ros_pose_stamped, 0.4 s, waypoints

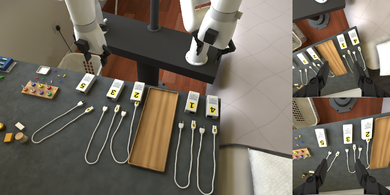R 492 -21 1005, 2 0 -100, 0 100 0, 66. L 369 386 1075, 0 0 -100, 22 98 0, 59. Camera 926 386 1566, -50 -22 -83, -39 92 -1
right_pose: {position: {x: 0.4916, y: -0.0212, z: 1.0048}, orientation: {x: -0.001, y: 1.000, z: 0.001, w: 0.008}}
right_gripper: {position: 0.0659}
left_pose: {position: {x: 0.3693, y: 0.3861, z: 1.0752}, orientation: {x: 0.111, y: 0.994, z: 0.001, w: 0.000}}
left_gripper: {position: 0.0587}

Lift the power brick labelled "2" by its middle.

right_pose: {position: {x: 0.4744, y: 0.0176, z: 0.9704}, orientation: {x: -0.025, y: 0.997, z: 0.008, w: 0.068}}
right_gripper: {position: 0.0660}
left_pose: {position: {x: 0.3692, y: 0.3864, z: 1.0753}, orientation: {x: 0.519, y: 0.855, z: 0.000, w: 0.000}}
left_gripper: {position: 0.0403}
